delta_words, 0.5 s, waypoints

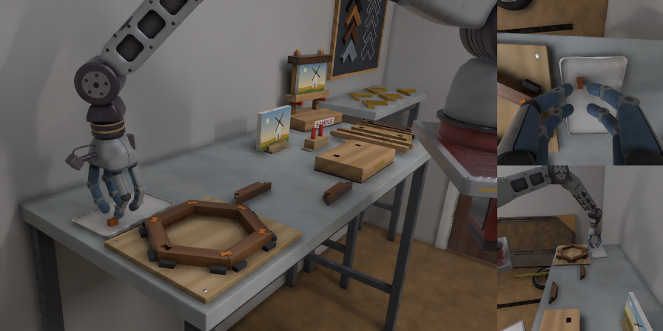R -237 391 796, 5 100 7, -83 0 56, 20, tips 18 -18 147, 18 18 146, -18 18 146, -18 -18 146. Base. Camera 1252, 2 35 94, 100 -5 0

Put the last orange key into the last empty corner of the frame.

R down 16 tipaway 0 close 7t500505500i500496500m500495500r500504500 B500500500
